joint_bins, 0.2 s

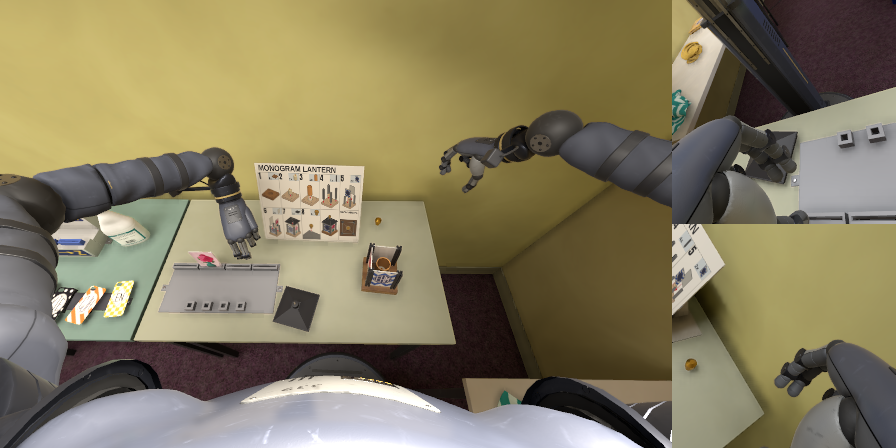R joints 85 63 -97 99 80 -43 9, 575 -281 291, 0 0 -100, 87 50 0, 55, tips 15 12 124, 24 82 126, 7 82 125, -10 40 66, -21 39 59. L joints 73 44 -101 78 114 -88 -125, 434 264 157, -4 3 -100, 90 43 -3, 34, tips 15 -22 124, 24 -71 126, 6 -71 125, -10 -40 66, -21 -39 60. Torso joints 787. Base. Camera 121 2 757, 55 2 -84, 4 -100 0

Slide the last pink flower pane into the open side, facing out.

128 128 128 128 128 128 128 146 128 128 128 128 128 128 128 128 128 128 128 128 128 128 128 133 132 120 120 114 113 96 91 128 128 128 128 128 128 128 128 128 128 128 128 128 128 128 128 128 128 128
